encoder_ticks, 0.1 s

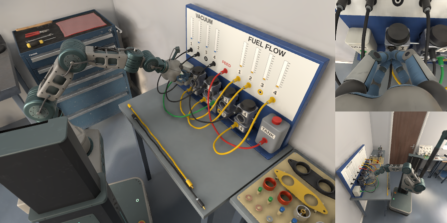R joints -29 120 39 77 -18 14 125, 291 -570 153, 28 -72 -63, -82 17 -55, 4, tips 0 -8 159, 11 0 159, 0 15 157, -14 0 157. Torso joints 550. Base. Camera -591 -282 800, 70 -14 -70, -26 -96 -7
1718,3414,2496,2923,1849,2213,3473,4,0,-8,159,11,0,159,0,15,157,-14,0,157,550,0,0,2048

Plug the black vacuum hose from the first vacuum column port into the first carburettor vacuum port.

1748,3383,2516,2891,1848,2219,3476,0,0,2,155,-2,0,152,0,7,153,-6,0,154,550,0,0,2048
